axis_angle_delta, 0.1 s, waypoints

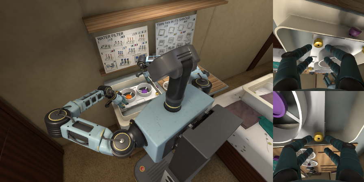R 519 -275 79, -8 -30 -95, 96 -28 0, 30, tips 19 -23 131, 19 24 131, -19 23 131, -19 -23 131. L 432 46 90, -1 -47 -88, 100 -2 0, 30, tips 19 23 131, 19 -24 131, -19 -23 131, -19 23 131. Base. Camera -133 283 828, 59 -37 -72, -58 -81 -6

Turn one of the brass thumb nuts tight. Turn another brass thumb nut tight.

right position: 0.7 0.0 -0.5; rotation: -0.06 0.01 1.00 25.7; gripper: 2.3; thumb: 0.0 0.4 0.0; index: 0.0 -0.6 -0.1; middle: 0.0 -0.5 0.0; ring: 0.0 0.5 0.0
left position: 0.7 0.0 -1.1; rotation: 0.14 0.03 0.99 30.4; gripper: 2.4; thumb: 0.0 -0.4 0.1; index: 0.0 0.5 0.0; middle: 0.0 0.5 0.0; ring: 0.0 -0.6 0.0
base: 0.0 0.0 0.0
